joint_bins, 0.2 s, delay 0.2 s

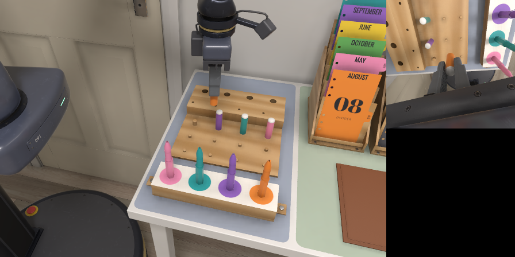R joints -9 40 85 0 55 6, 523 76 172, -1 0 -100, 6 -100 0, 15. Torso joints 545. Base. Camera 535 -436 537, -8 72 -69, 100 10 -2

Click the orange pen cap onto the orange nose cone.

143 135 107 128 143 99 1 128 128 128 128
